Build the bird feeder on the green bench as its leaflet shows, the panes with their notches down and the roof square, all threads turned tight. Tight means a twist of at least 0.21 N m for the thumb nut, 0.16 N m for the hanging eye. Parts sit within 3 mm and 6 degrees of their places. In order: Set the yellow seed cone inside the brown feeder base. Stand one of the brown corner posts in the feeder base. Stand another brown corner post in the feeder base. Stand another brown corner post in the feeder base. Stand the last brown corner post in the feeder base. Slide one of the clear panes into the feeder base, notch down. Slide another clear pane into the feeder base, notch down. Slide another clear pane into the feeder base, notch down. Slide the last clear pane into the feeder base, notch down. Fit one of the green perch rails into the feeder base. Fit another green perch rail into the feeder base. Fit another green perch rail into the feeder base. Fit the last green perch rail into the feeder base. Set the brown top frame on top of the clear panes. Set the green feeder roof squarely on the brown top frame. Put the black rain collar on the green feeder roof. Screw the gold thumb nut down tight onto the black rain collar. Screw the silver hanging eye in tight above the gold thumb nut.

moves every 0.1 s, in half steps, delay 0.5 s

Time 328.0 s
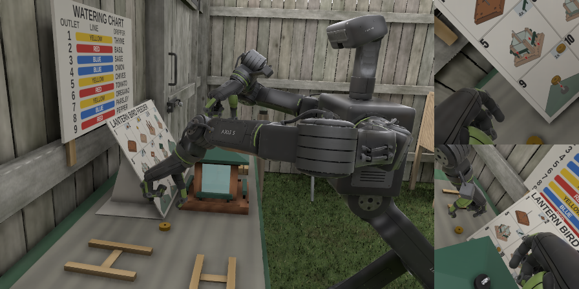C515 R507550499492599491415488449025t516519607i516574608m506543574r490541566l479539560e535535585 L473593442500600501597500474035t515489616i516422610m506456575r490460566l479461560e546533376

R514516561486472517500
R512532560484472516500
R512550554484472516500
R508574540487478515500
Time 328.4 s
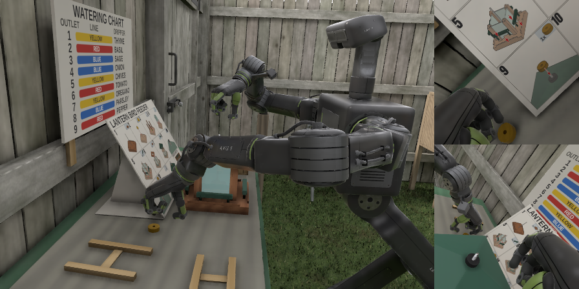C515 R509549512483596476429471435025t516519607i516574608m506543574r490541566l479539560e550544603 L473602443500600500596500474026t516482607i516425607m506456575r490460566l479461560e544537377

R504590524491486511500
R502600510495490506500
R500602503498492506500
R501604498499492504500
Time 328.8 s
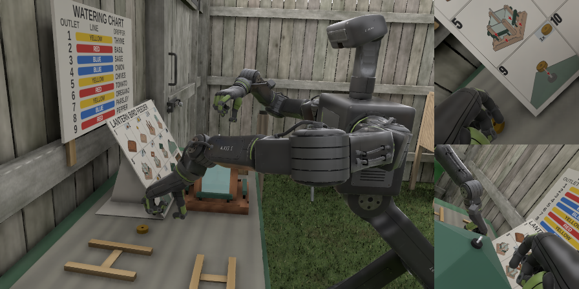C515 R512556526479589459451454426025t516519607i516574608m506543574r490541566l479539560e578553618 L473602443500600500596500474026t516482607i516425607m506456575r490460566l479461560e544537377

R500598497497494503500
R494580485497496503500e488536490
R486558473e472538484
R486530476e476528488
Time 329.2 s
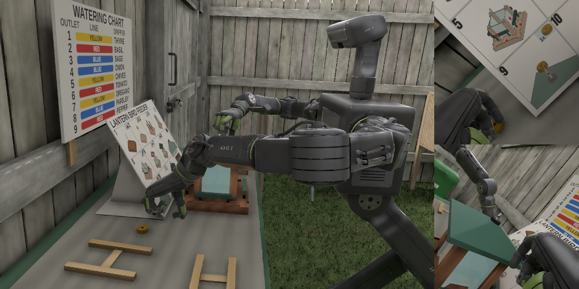C515 R513574529477585452460447425025t516519607i516574608m506543574r490541566l479539560e586555620 L473602443500600500596500474026t516482607i516425607m506456575r490460566l479461560e544537377

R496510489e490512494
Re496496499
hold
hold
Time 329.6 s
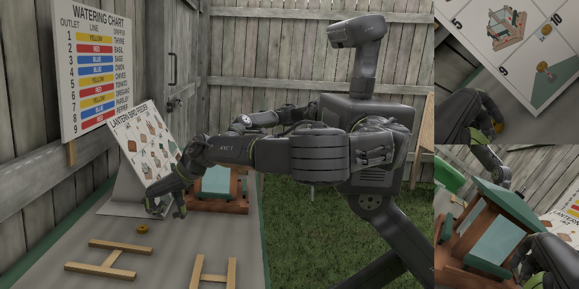C515 R511594527477583449464445425025t516519607i516574608m506543574r490541566l479539560e587563619 L473602443500600500596500474026t516482607i516425607m506456575r490460566l479461560e544537377

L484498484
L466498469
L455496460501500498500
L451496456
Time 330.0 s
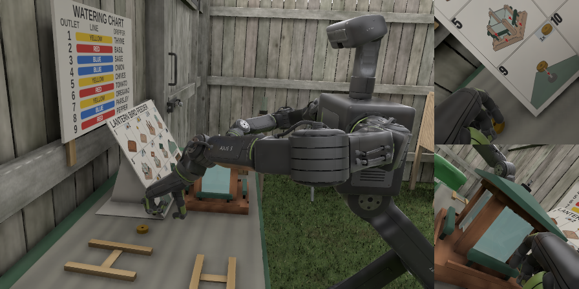C515 R510596524477583450464445425025t516519607i516574608m506543574r490541566l479539560e584566618 L473602443500600500596500474026t516482607i516425607m506456575r490460566l479461560e544537377

L457496461
L469498472
L486496486502500501500
L498496496
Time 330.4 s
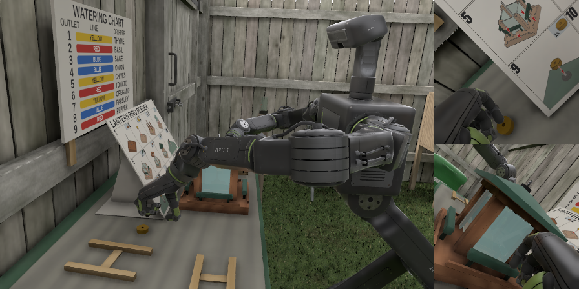C515 R510596524477583450464445425025t516519607i516574608m506543574r490541566l479539560e583566618 L467602438501600500596499474026t516482607i516425607m506456575r490460566l479461560e544538377

hold
hold
L501498514497488500500e490488512
L501498530497476500500
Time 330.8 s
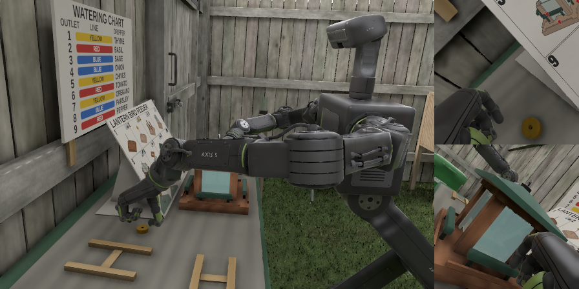C515 R510596524477583450464445425025t516519607i516574608m506543574r490541566l479539560e584566618 L460602432501600501596499474026t516482607i516425607m506456575r490460566l479461560e543539378

L502496538499476502500
L503498531499480502500
L503498515500488500500
hold
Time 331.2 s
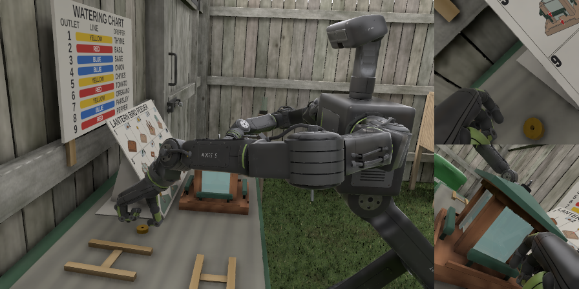C515 R510596524477583450464445425025t516519607i516574608m506543574r490541566l479539560e584566618 L459601432501600501597499475026t516482607i516425607m506456575r490460566l479461560e543539378

hold
hold
L503518500498500499500
L502538501
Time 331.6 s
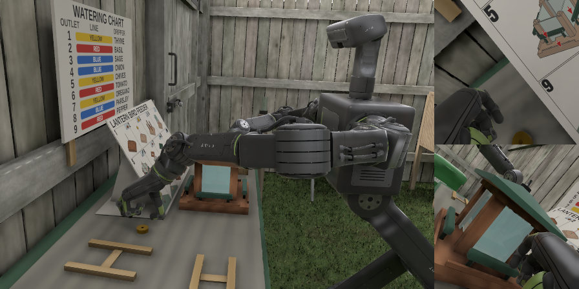C515 R510596524477583450464445425025t516519607i516574608m506543574r490541566l479539560e584565618 L460601439500600500600500491026t516482607i516425607m506456575r490460566l479461560e538537383

L502544501
L503534500
L503518500
hold
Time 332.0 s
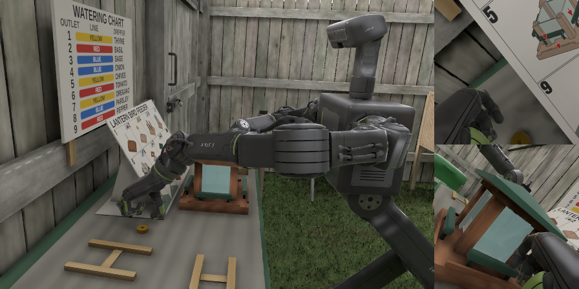C515 R510596524477583450464445425025t516519607i516574608m506543574r490541566l479539560e584565618 L460603439501600500600499492026t516482607i516425607m506456575r490460566l479461560e538537384

hold
Lt501495500i501505501
Li501505500
Li500505500
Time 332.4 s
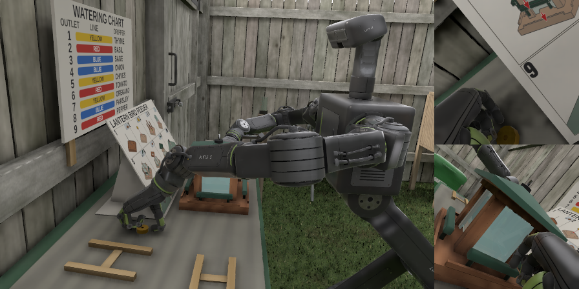C515 R510596524477583450464445425025t516519607i516574608m506543574r490541566l479539560e584565618 L460610439501600500600499492026t516482607i516425607m506456575r490460566l479461560e537541384

Li500505500
Li501505500
Lt500497499i501505500
Lt500496499i500505500
L501498498t500500499i500501500
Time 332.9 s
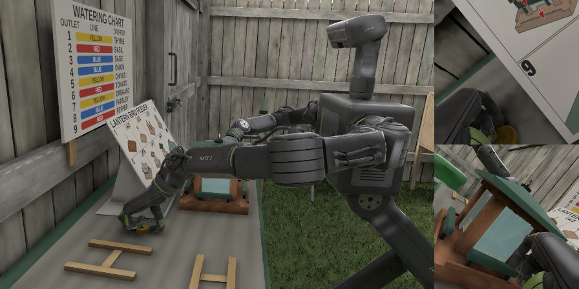C515 R510596524477583450464445425025t516519607i516574608m506543574r490541566l479539560e584565618 L460610439501600500600499492020t517478607i517429608m506456575r490460566l479461560e537541384

Lt500498499i500502499m500500499r500500499l500500499
Lt500496499i501504498m500500497r500500497l501500497
hold
Lt500496499i501506498m500500497r500500497l501499497
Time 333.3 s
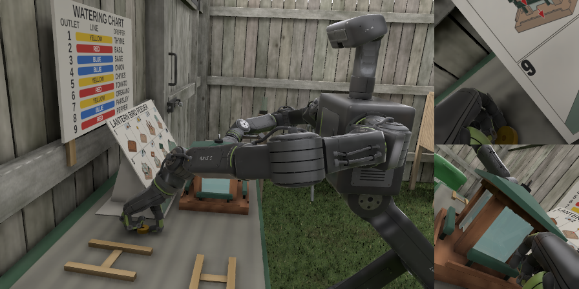C515 R510596524477583450464445425025t516519607i516574608m506543574r490541566l479539560e584565618 L460611439501600500600499492016t517476607i518434608m506457574r490460566l479461560e537541384

Lm500500497r500500497l501500497
Lm500500497r500500497l500500498
Lm500500497r500500497l500500498
L501494498
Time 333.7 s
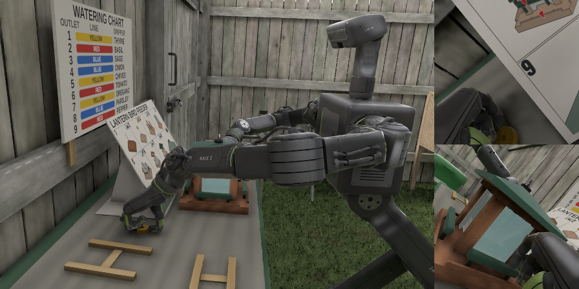C515 R510596524477583450464445425025t516519607i516574608m506543574r490541566l479539560e584565618 L460611439501600500600499492014t517475606i518435608m506456573r490460565l479461559e537541384

L501472498m500500497r500499497l500499498e503478500
L503442500e504470498
L503412503500496500500m500500497l500499498e507462498
L503394500500492500500e507454501
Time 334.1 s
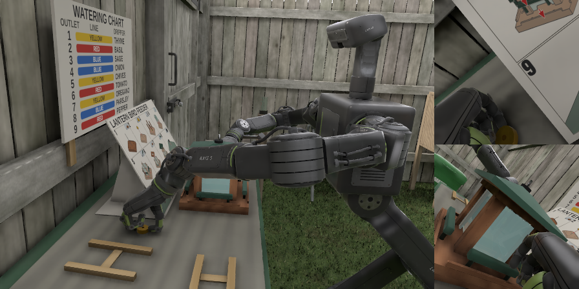C515 R510596524477583450464445425025t516519607i516574608m506543574r490541566l479539560e584565618 L460610439501600500600499492014t517474607i518434608m506456569r490460560l479461555e537541384

L503388500500490500500m500499498r500499499l500499499e507452504
L502384501500490500500e506450508
L503386500500490500500
L504386501500490500500r499499499
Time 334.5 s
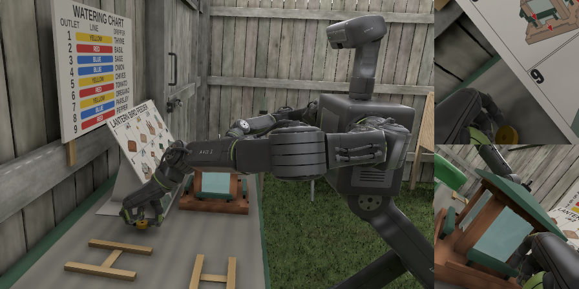C515 R510596524477583450464445425025t516519607i516574608m506543574r490541566l479539560e584566618 L460602439501600500600499492014t517474607i518434608m506456565r490459558l479460552e538535384

L509388508498486499500
L517394517500478500500e500444531
L528416532500470500500
L538442542500464500500
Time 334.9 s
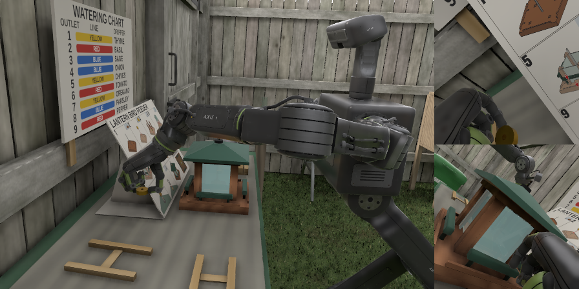C515 R510596524477583450464445425025t516519607i516574608m506543574r490541566l479539560e584566618 L460581439501600500600499499014t517474607i518434608m506456563r490458557l478459551e540527384

L543466549500462500500
L545480549500462500500
L545492549498462499500
L546496551498460499500
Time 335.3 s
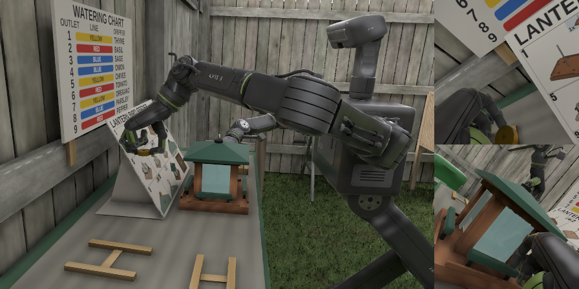C515 R510596524477583450464445425025t516519607i516574608m506543574r490541566l479539560e584566618 L461558441501600500599499510014t517474607i518434608m506455563r490458556l478459551e541517388

L546498551500460500500e488474558
L546498551501462498500e491474560
L547498550501462498500e493474565
L547498550500462500500e503464571
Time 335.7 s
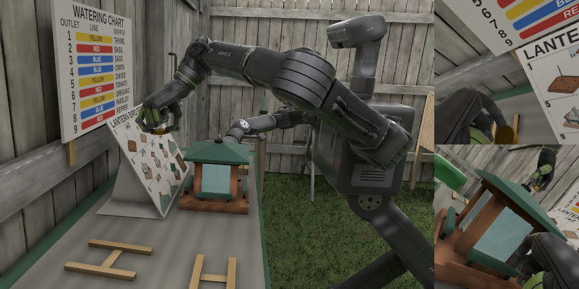C515 R510596524477583450464445425025t516519607i516574608m506543574r490541566l479539560e583566618 L471549452500600500591500541014t517474607i518434608m506455563r490458556l478459551e538507400

L547498550500460500500e513456578
L545498549500460500500e512466576
L545496549500462500500e509478573
L547498550501462498500e514478574
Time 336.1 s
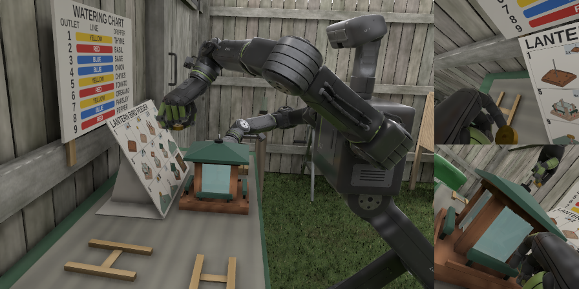C515 R510596525477583450464445425025t516519607i516574608m506543574r490541566l479539560e583566618 L480549462500600500578500563014t517474607i518434608m506455563r490458556l478459551e537503410

L547500550501462498500e512486573
L544502550500462500500e497506563
L544508547500462500500e483526554
L541516545501462498500e488524552
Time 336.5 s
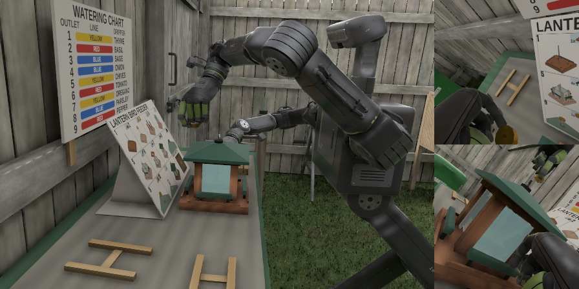C515 R510596525477583450464445425025t516519607i516574608m506543574r490541566l479539560e583566618 L490549473500600500556500583014t517474607i518434608m506455563r490458556l478459551e538495425

L533528535501470498500
L523534522500478500500
L514526509500488500500
hold
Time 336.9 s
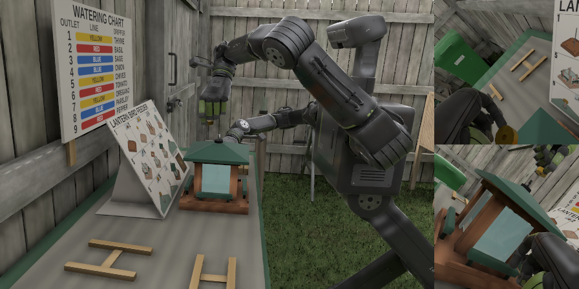C515 R510596525477583450464445425025t516519607i516574608m506543574r490541566l479539560e583566618 L500550484500600500530500595014t517474607i518434608m506455563r490458556l478459551e540493440

hold
hold
R501500480499498502500 L501502496
R500506463 L501508496497502500500
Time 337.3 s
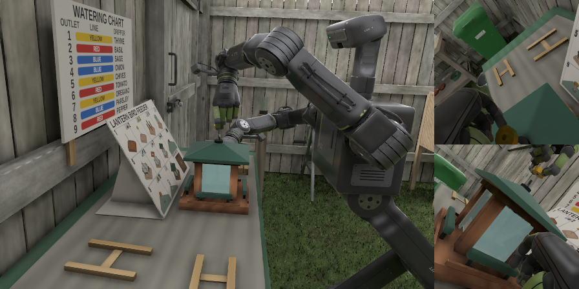C515 R510596525477583450464445425025t516519607i516574608m506543574r490541566l479539560e583566618 L507555493500600500507500600014t517474607i518434608m506455563r490458556l478459551e538497449

R498510462498498499500 L501508496
R499512473
R503514487
R504516498
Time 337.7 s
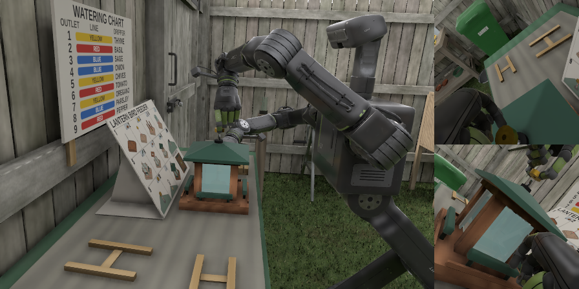C515 R510596524477583450464445425025t516519607i516574608m506543574r490541566l479539560e583566618 L507557493500600500505500600014t517474607i518434608m506455563r490458556l478459551e538498449

R504516501
R503518503i500499500
R502516501
Ri500495501
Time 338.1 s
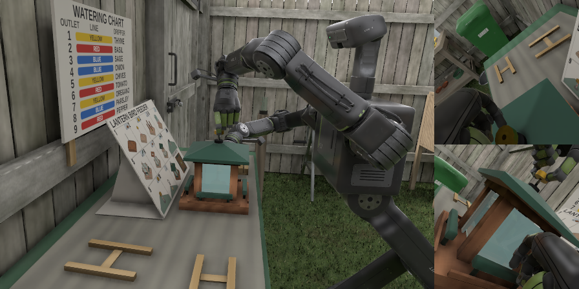C515 R509599518478583448465444425025t516519607i516574608m506543574r490541566l479539560e579570615 L507558492500600499506501600014t517474607i518434608m506455563r490458556l478459551e537498450

R501512498503500500500i501494501
Ri501493501
Ri501492501
Ri501492501
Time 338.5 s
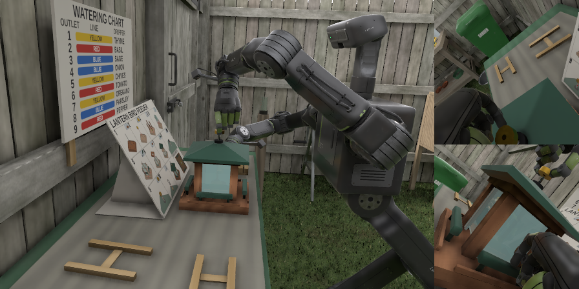C515 R510601518477582448465443425027t516519607i516579607m506543574r490541566l479539560e580571615 L507558493500600499506501600014t517474607i518434608m506455563r490458556l478459551e537498450

Ri501491501
Ri501491501
Ri501491501 L498498499
Ri501490500
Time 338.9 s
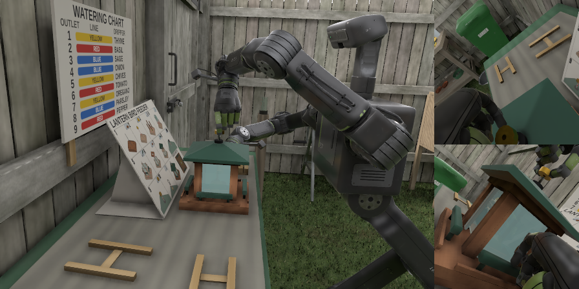C515 R510601518477582447466443426026t516519607i516579607m506543574r490541566l479539560e580571615 L507558493500600499506501600014t517474607i518434608m506455563r490458556l478459551e537498450

R503516500i501490500 L500500497
hold
Ri501490500
L498500499499498502500
L498502499
Ri501490500 L501504498e493510502
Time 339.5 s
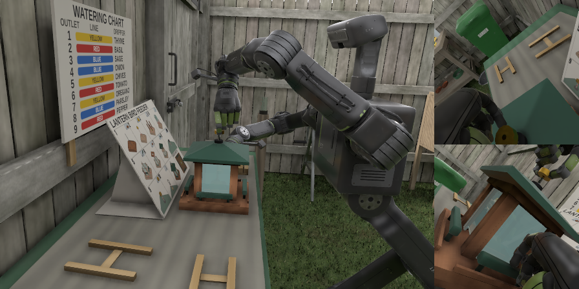C515 R510601518476582447466442426025t516520607i516576608m506543574r490541566l479539560e580571615 L507558493500600499506501600014t517474607i518434608m506455563r490458556l478459551e537499450

L501506498e491512498
L500506497
R503518500 Lt499497499i501507497r500499500
hold
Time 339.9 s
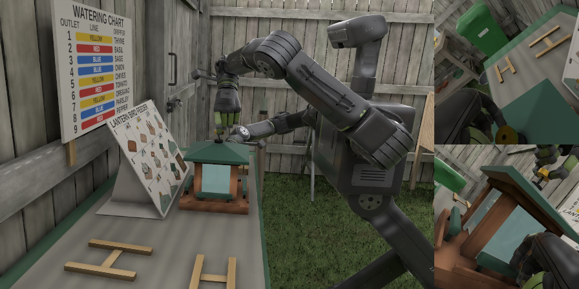C515 R510600518476582447466442426025t516520607i516575608m506543574r490541566l479539560e580571615 L507559492499600498505502600014t517474607i518434608m506455563r490458556l478459551e537499450

hold
L500506497
L498512499e492512501
Ri501490499 L498512499e490514499
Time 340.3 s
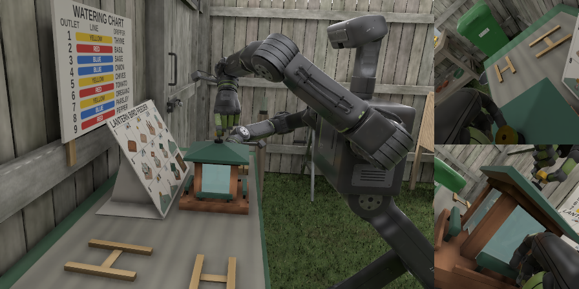C515 R510600518476582447466442426025t516520607i516575608m506543574r490541566l479539560e580571615 L507560493499600498505502600014t517474607i518434608m506455563r490458556l478459551e536500450

L500508497e493510499
hold
hold
Ri501490500 L500502497500522500500t499495498i501508496e492506488
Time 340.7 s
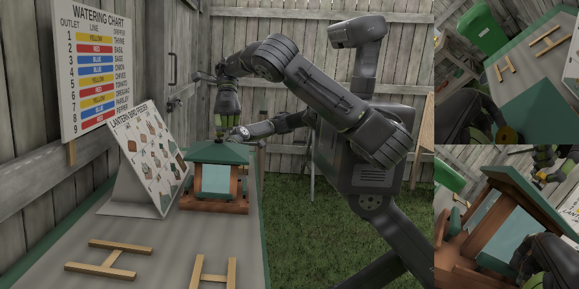C515 R510600518476582447466442426025t516520607i516575608m506543574r490541566l479539560e580571615 L507561492499600498505502600014t517474607i517434608m506455563r490457556l478459551e536501450

L500504497500550500500e489508473
L500502497500574500500
L500502497500592500500e517466452
Ri501489499 L500502497500600500500e522460440
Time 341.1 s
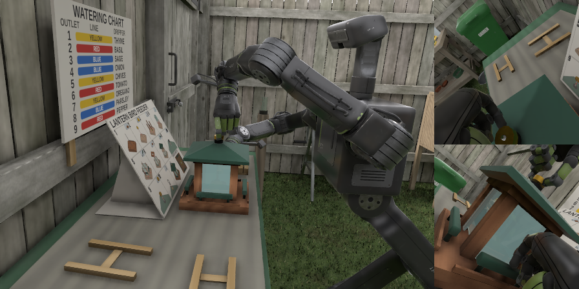C515 R510600518476582447466442426024t516520607i516575607m506543574r490541566l479539560e580571615 L507562493499600498505502600014t517474607i517435608m506455563r490457556l478459551e534503449

L500502497499602502500
L500502497499600502500
L500502497500602500500e500514403
L500502497500602500500
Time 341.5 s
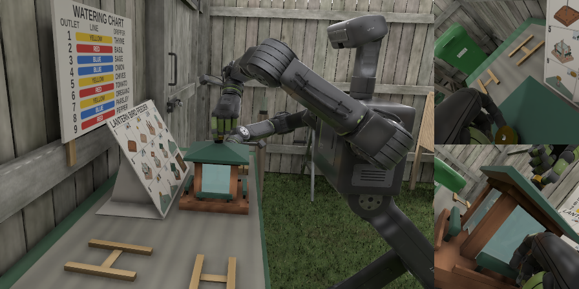C515 R510600518476582447466442426025t516520607i516575608m506543574r490541566l479539560e580571615 L507562493498600498537502593014t517474607i517435608m506455563r490457556l478459551e533503444

L500504497500602500500e501538399
L500504497500602500500
L501504496500602500500
Ri501490500 L501504496502596501500e502560429
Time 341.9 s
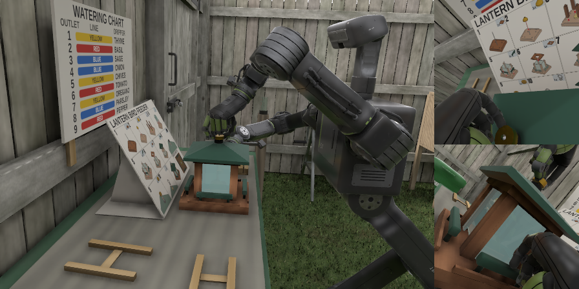C515 R510600518476582447466442426024t516520607i516575607m506543574r490541566l479539560e580571615 L506562493497600500590503543014t517474607i517434608m506455563r490457556l478459551e535498428

L500504497502590501500
L500502497500588500500
L500502497500588500500
L500504497500590500500
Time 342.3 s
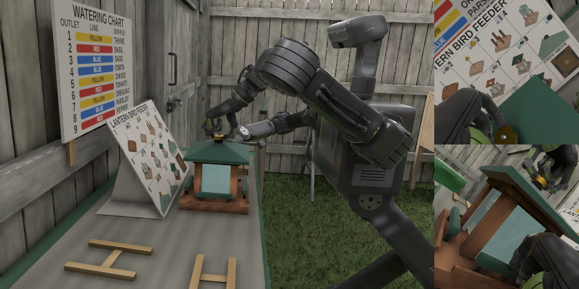C515 R510600518476582447466442426024t516520607i516574607m506543574r490541566l479539560e580571615 L506562493498600501595502469014t517474607i517434608m506455563r490457556l478459551e536506407

L501504496501594498500
L501504496501598498500
L501504496500600500500
Ri501490499 L501504496500602500500
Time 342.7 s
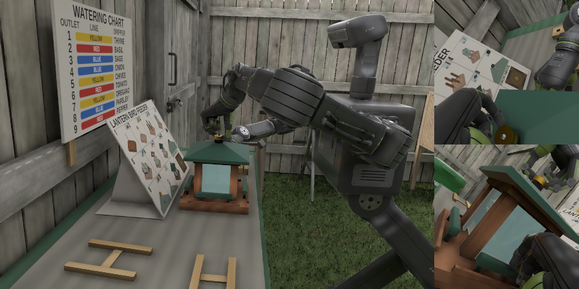C515 R510600518476582447466442426024t516520607i516575608m506543574r490541566l479539560e580571615 L506562493499600501547502412014t517473607i517434608m506455563r490457556l478459551e534521396

L501504496501602498500e469516586
L501502496501594498500
L501502496500578500500
L501502496498554499500
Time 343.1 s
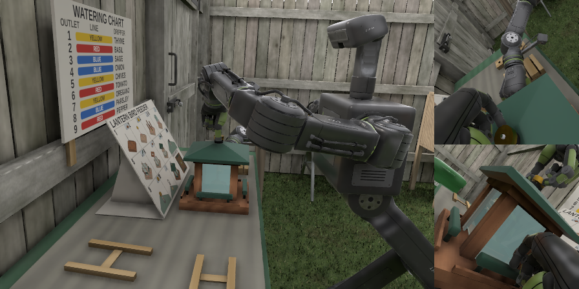C515 R510600518476582447466442426024t516520607i516575608m506543574r490541566l479539560e580571615 L506562493500600502479502402014t516473606i517433608m506455563r490457556l478459551e527533404

Ri501491500 L501502496498528499500
hold
hold
Lt501497499i501508497
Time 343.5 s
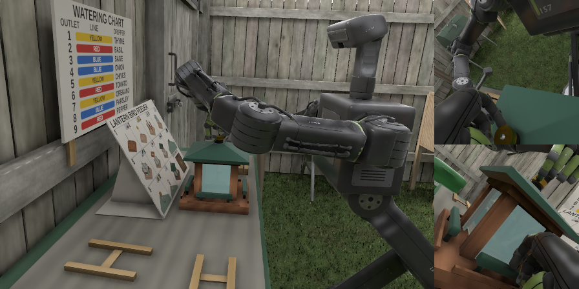C515 R510600518476582447466442426024t516520607i516574607m506543574r490541566l479539560e580571615 L507562493502600502420503439014t516473606i517433608m506455563r490457556l478459551e521535422

Lt501499500i501503499
Lt500501500i500499500
Lt500503500i500497500
L500502497t499506501i499495500
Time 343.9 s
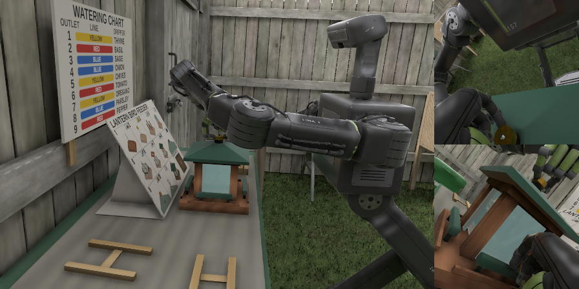C515 R510600518476582447466442426024t516520607i516575607m506543574r490541566l479539560e580571615 L507562493502600501411503455014t515473606i517433608m506455563r490457556l478459551e521535426

Lt498510501i498490500m500501504r500502503l500501501
Lt499507500i499492500m500500506r500503504l501502505
Lt501504500m500500506r500502507l500501504
Lm500500506
Lt501500500m500501505r500500504l500500502
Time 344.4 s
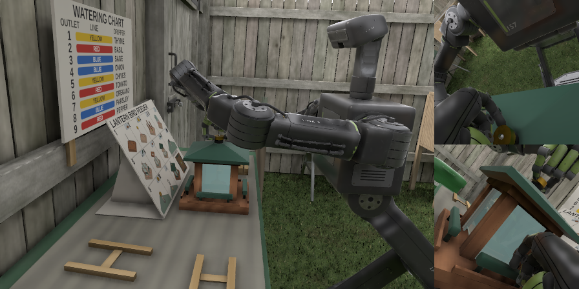C515 R510600518476582447466442426024t516520607i516574607m506543574r490541566l479539560e580571615 L507563493502600501411503455017t516475606i517431608m506455563r490457556l478459551e521535426

hold
Ri501492500 L503486497499500504500m500500502r500500502
L504472498498500506500l501500502
L504474498496500505500
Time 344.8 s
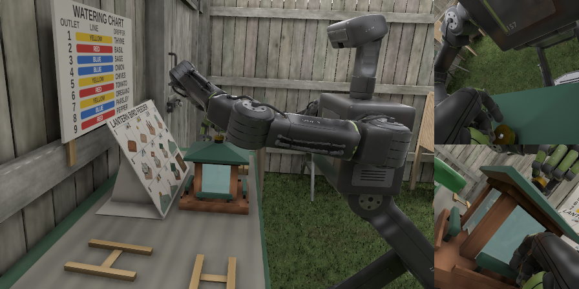C515 R510600518476582447466442426024t516520607i516574607m506543574r490541566l479539560e580571615 L507563493503600501411503455030t515484607i516422608m506456570r490460563l478460555e521535426

L503488500499500502500
Ll500500501
L500500497
Ll500501501
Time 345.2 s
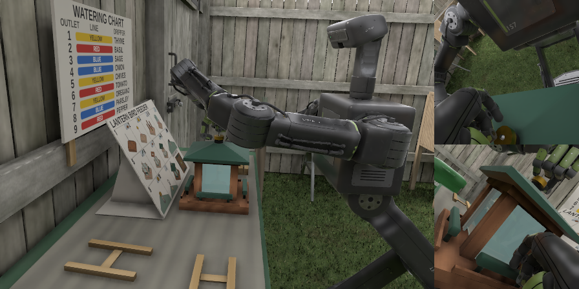C515 R510600518476582447466442426024t516520607i516574607m506543574r490541566l479539560e580571615 L507560493500600500411500455029t516484607i516422608m506457574r490460565l478460557e521534426

hold
Li500500501
Lt501503506i500495508m500500508
Lt503512514i502485515m499492528
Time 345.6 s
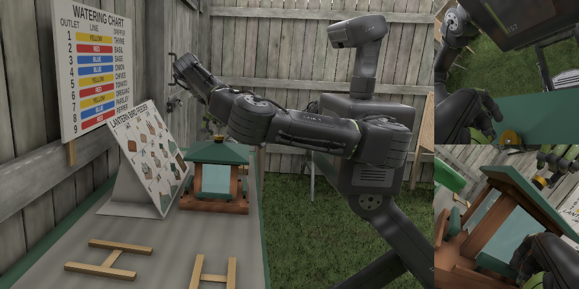C515 R510600518476582447466442426024t516520607i516575607m506543574r490541566l479539560e580571615 L507559493499600499411499455029t516484607i516422608m506456574r490460566l479460559e521533426

Lt500521515i506477514m499465545
Lt498522509i506481507m500443539
Lt499515503i505492502m501449520
Lt499506499i503497499m501457509
Lt499503499m501486499
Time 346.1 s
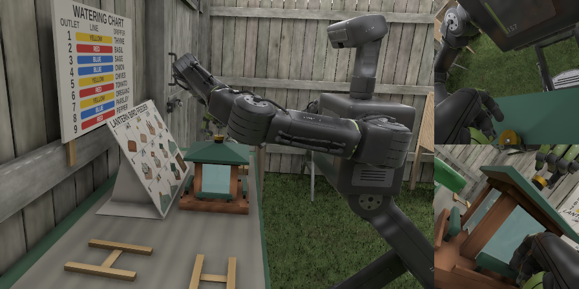C515 R510600518476582447466442426024t516520607i516575607m506543574r490541566l479539560e580571615 L507559493499600499411499455038t517488615i516414618m506456587r490460566l478461560e521533426

hold
Lt500500501i500500501m500501500
L501498498500486500500t500483501i500517501m500513500e503494484
Ri501492501 L500498500500464500500t500483501
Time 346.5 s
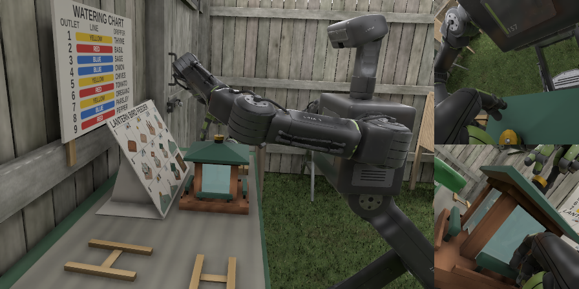C515 R510600518476582447466442426024t516520607i516575607m506543574r490541566l479539560e580571615 L507559493500600499411499455096t516510623i523396625m506397626r490460566l478461560e521533426

L500498497500436500500t500488500i500513500m500512500
L500500497500414500500t500495500i500512500m500512500e518496419
L498498496500404500500t500498498i500513500m500512500
L498496499503402500500t500499498i500512500m500512500
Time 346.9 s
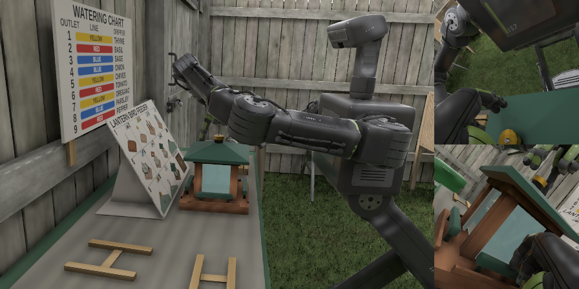C515 R510600518476582447466442426024t516520607i516575607m506543574r490541566l479539560e580571615 L507559493500600499411499454096t515511623i524396624m506394625r490460566l478461560e521533426

L498498499503400500500t500491500i500505500m500512500e536464429
L498498499502400501500t500489500i500503500m500505500
L500498500502402501500t500489500m500505500
Ri501491500 L500498500503406500500t500500499i500502500m500502500
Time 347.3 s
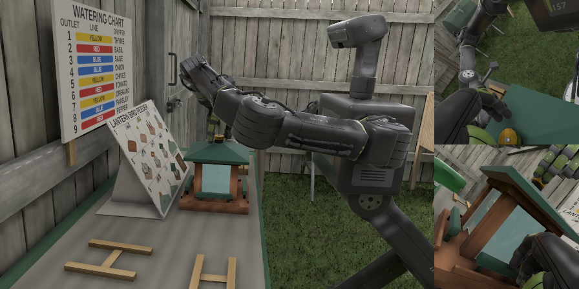C515 R510600518476582447466442426025t516520607i516575608m506543574r490541566l479539560e580571615 L507559493500600498454498411062t515494625i524420625m506415625r490460566l478461560e525531410

L500498500501408498500t500498500i500501500m500502500
L498498499501408498500t500496500i500502500m500502500
L500498500500406500500t500499500i500499500m500501500e516430540
L500498500500404500500t500496500i500501500m500502500
